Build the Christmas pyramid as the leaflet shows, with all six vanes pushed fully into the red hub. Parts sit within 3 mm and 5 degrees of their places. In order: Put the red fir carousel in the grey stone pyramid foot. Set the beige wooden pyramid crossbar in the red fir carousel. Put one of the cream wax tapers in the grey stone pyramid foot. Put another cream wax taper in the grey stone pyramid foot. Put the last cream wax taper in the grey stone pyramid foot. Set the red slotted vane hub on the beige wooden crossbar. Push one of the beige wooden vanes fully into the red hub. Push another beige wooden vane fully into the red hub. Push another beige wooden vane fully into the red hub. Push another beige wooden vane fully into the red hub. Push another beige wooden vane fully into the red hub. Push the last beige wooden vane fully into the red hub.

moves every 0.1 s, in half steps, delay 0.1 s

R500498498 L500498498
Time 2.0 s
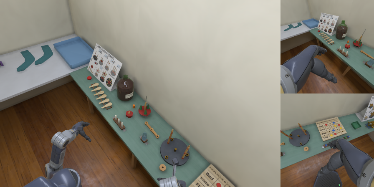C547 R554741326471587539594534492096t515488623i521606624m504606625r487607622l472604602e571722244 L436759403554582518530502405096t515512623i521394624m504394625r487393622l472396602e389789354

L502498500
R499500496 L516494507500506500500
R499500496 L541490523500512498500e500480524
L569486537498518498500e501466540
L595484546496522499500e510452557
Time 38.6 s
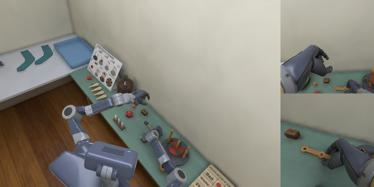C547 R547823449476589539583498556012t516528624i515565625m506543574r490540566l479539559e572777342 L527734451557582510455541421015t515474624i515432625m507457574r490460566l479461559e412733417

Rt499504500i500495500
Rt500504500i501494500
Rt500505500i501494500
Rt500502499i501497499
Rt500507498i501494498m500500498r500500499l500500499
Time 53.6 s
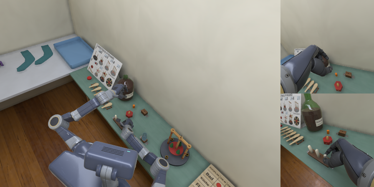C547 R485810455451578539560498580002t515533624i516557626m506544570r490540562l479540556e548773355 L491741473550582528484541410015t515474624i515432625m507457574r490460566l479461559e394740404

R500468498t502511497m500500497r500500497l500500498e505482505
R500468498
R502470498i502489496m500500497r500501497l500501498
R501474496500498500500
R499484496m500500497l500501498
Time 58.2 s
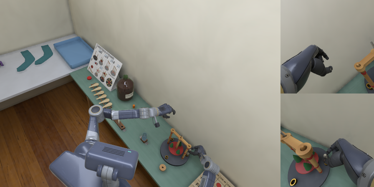C547 R609800398448577538559500580002t515534624i516558626m506545562r490543556l478542551e593785287 L572760443553582523425558468015t515474624i515432625m507457574r490460566l479461559e446742426

hold
hold
R498498498
R496498499
L496498499
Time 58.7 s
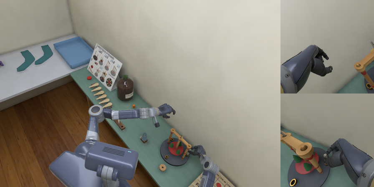C547 R609800398449577538559500580003t515534624i516558626m506545562r490543556l478542551e593785287 L572760444553582523425558468015t515474624i515432625m507457574r490460566l479461559e446742426

hold
hold
hold
R498502500503500495500
R496506501505500493500
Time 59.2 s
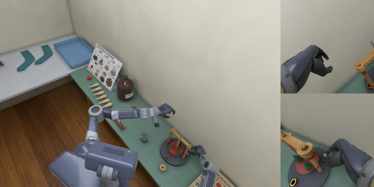C547 R609800399450577539559498580003t515534624i516558626m506545562r490543556l478542551e593785287 L571760444553582523425558468015t515474624i515432625m507457574r490460566l479461559e446742426

R496512499503500495500
R498514498
R500514498502500500500
R500514498
R500516498
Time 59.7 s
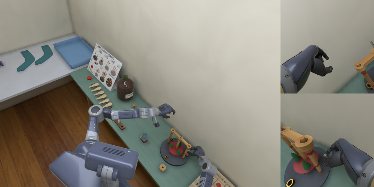C547 R608804399451577540559496580003t515534624i516558626m506545562r490543556l478542551e590788286 L571760444553582523425558468015t515474624i515432625m507457574r490460566l479461559e446742426

R498514498
R498508500
hold
R498500498
hold
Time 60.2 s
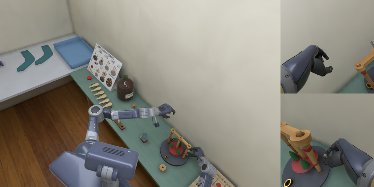C547 R609806399451577540559496580003t516534624i516558626m506545562r490543556l478542551e590789286 L571760444553582523425558468015t515474624i515432625m507457574r490460566l479461559e446742426

Rt501508497i502491497 L496500501
Rt500503499i500497499 L480506503496494499500t500495499i500505499
Rt500499500i500501500 L459512507491488497500t500499500i499500500
Rt500498500i499502500 L434518516487482496500t500495499i500505499
Rt500497500i500503500 L414526521483478495500t500502501i500499501e433538487
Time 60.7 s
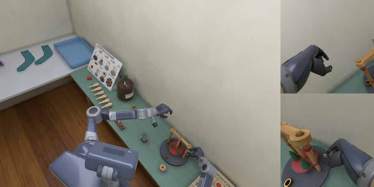C547 R609807399451577540559496580005t516532624i516559626m506545562r490543556l478542551e590789286 L563763446552582523429557458012t515472624i515434625m507457574r490460566l479461559e439747425

Rt500496500i499504500 L406528522481476495500e430538482
R500496498t499492500i499510499m500499505r500499502l500499501 L406530521481474495500e429542476
R507484493t499495500i499508499m500499504r500498506l501498505 L406530521481474495500t500501500i500499500e432540471
R516472485i500505499m500499508r500499505l500499504 L406530522479474496500e433536467
R524464475502502498500i500501500m500500505r500499503l500499503 L406528522479474496500e435534463
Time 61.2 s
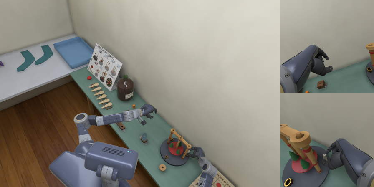C547 R610804397451577540559496580016t515525624i515569625m506544567r490541561l478540555e591788286 L537772452552583520446550432014t515474625i515433626m507457574r490460566l479461559e419759417

R533464466501502494500m500500503r500500502l500500502 L406528522481474495500e440530460
R544468452504504487500i500499500m500500502r500500502 L406530522481474495500e442524457
R556472439507508481500m500500502r500500502l501500502 L406530522481474495500e445522455
R563476430508510476500m500500502r500500502 L406528521481474495500e449520452
R563476428510510476500m500500502r500500502l500500502 L406530521481474495500e453516451
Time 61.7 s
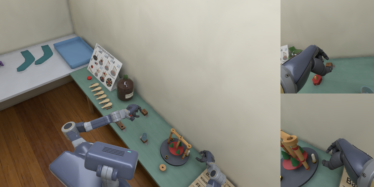C547 R624796384465581546563483576016t515525624i515568625m506543572r490541564l479540558e590787276 L511780459552584517468538413014t515474624i515433626m507457574r490460566l479461559e403766404

R561476430510510476500m500500502r500500502l500500502 L405530523481474495500
R561478432508510476500m500500502e484506464 L406530522479474496500
R560478435508508476500r500499501e486504468 L407528524481474495500
R554480440508508478500e485504474 L406530522481474495500
R541486454505506485500 L405530523481474495500
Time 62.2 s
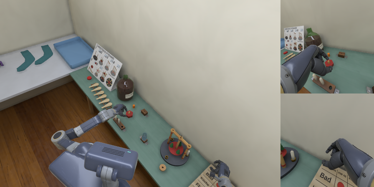C547 R642790366488582556563463568016t515525624i515568625m507543574r490540566l478539559e584789266 L486788465552584514493521403014t515474624i515433626m507457574r490460566l479461559e392770390

R523492472503504491500 L405528523481474495500e475498462
R510496488 L406528522481474495500e478494467
L412530521481476495500e483498473
L444540518485482497500e498510486
L478546514491488497500e508518497
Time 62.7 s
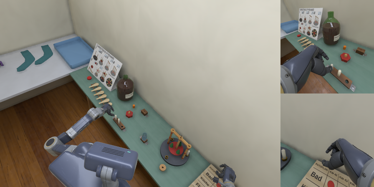C547 R645789362492582557563460567016t515525624i515568625m507543574r490540566l478539559e584789265 L463798471553584512516504401014t515474624i515433626m507457574r490460566l479461559e387771382

L504538510
L511526504
L508512501
hold
L500498498
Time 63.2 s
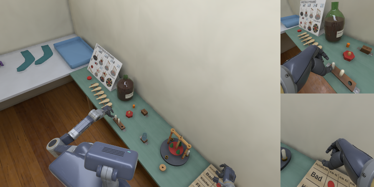C547 R645789362492582557563460567016t515525624i515568625m507543574r490540566l478539559e584789265 L464804473553584512518502402014t515474624i515433626m507457574r490460566l479461559e389774382

hold
L500502498
L508510499
L514520502
L517522503
L514520502
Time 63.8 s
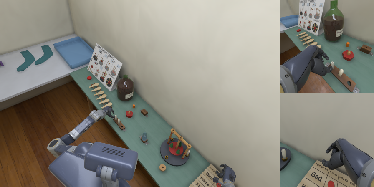C547 R645789362492582557563460567016t515525624i515568625m507543574r490540566l478539559e584789265 L467807473553584512518502402014t515474624i515433626m507457574r490460566l479461559e391777383

L510518500
L508514501
L506508499
hold
hold
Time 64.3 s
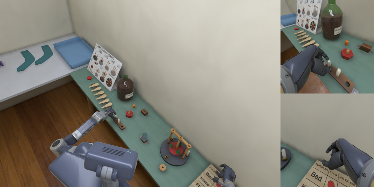C547 R645789362492582557563460567016t515525624i515568625m507543574r490540566l478539559e584789265 L469811474553584512518502402014t515474624i515433626m507457574r490460566l479461559e393779383

hold
Lt500494500i500506500
hold
Li500506500
Lt500495500i501507500
Lt500496500i501506500
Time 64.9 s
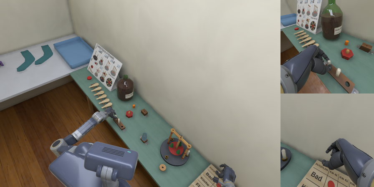C547 R645789362492582557563460567016t515525624i515568625m507543574r490540566l478539559e584789265 L469811473553584512518502402004t515468625i515440626m507457574r490460566l479461559e393779383

Lt500495500i501507500
Lt500497498i500505498
Lt500492497i501509496m500500498r500500498l500499498
Lt501489496i502510495m500500497r500500497l501500497
Lm500500497l501500497
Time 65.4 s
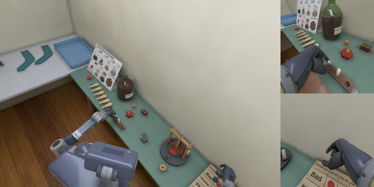C547 R645789362492582557563460567016t515525624i515568625m507543574r490540566l478539559e584789265 L469811473553584512518502402002t515467624i516443625m507457572r490460564l479461558e393779383

Lm500500497r500500497l501499497
Li501510497m500500497r500500497l501500498
L500492500m500500497l500500498
L500482500m500500497r500500497l500500498e495486509
L498472498
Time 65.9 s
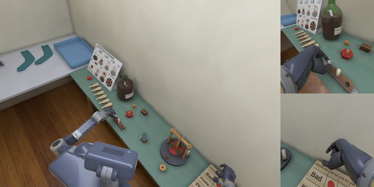C547 R645789362492582557563460567016t515525624i515568625m507543574r490540566l478539559e584789265 L469809474553584512518503402002t515467624i516443625m507456568r490460560l479460554e392777384

L498468498m500500497r500499497l500499498
L500468498
L500472498m500500497l500499498
L500482498
L500490498m500499498r499499499l500499499
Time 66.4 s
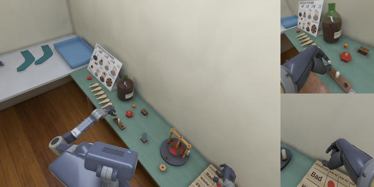C547 R645789362492582557563460567016t515525624i515568625m507543574r490540566l478539559e584789265 L469802474553584512518502402002t515467624i516443625m507456564r490459557l478459551e391774386

hold
hold
Lt502489497r500498499
R491500506501500496500 L498490498
R476502523500498490500 L498470498
R457506542497494482500 L506446497500502500500e493466519
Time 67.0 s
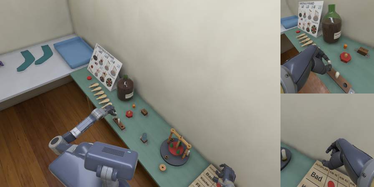C547 R644789364494582557562458567016t515525624i515568625m507543574r490540566l478539559e583791266 L469800473553584512518502402003t515466624i516443625m507455563r490457556l478458551e391773386

R440506561497490474500 L517426493500506500500e495452529
R430508573497488470500 L540432485500514500500e504458536
R426510576497488470500 L568460474500522500500e515474538
R426510576497490470500 L588484466500530500500
R428510574499490470500 L593496463500532500500
